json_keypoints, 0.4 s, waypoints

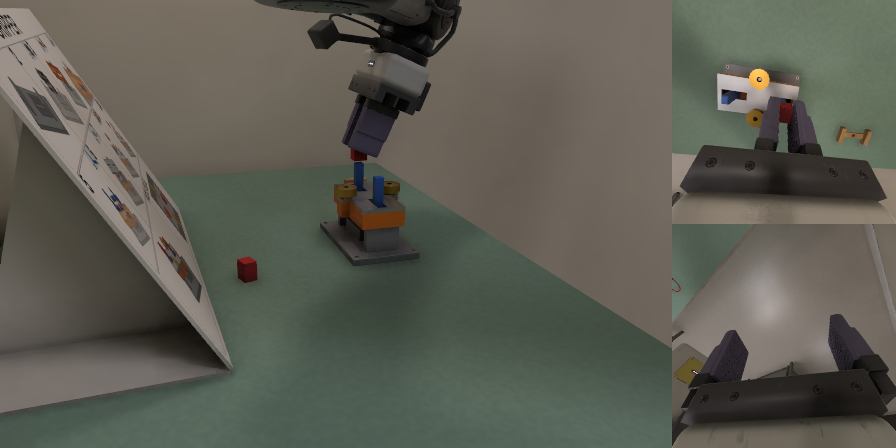R 446 68 321, -4 14 -99, 88 -46 -10, 94. L 541 390 117, 2 39 -92, 100 -5 0, 14. Base. Camera -124 658 264, 89 -31 -33, -33 -94 1
{"right": {"points": [450.1, 51.9, 440.0, 395.5, 94.8, 326.7, 495.8, 41.8, 315.6]}, "left": {"points": [538.3, 343.7, 227.9, 557.6, 389.2, 117.2, 523.9, 390.8, 117.1]}, "base": [0.0, 0.0, 0.000]}

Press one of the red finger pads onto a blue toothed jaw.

{"right": {"points": [450.1, 51.8, 439.8, 395.4, 94.7, 326.6, 495.8, 41.7, 315.5]}, "left": {"points": [539.9, 343.1, 223.6, 550.8, 389.1, 112.9, 530.5, 389.8, 113.0]}}
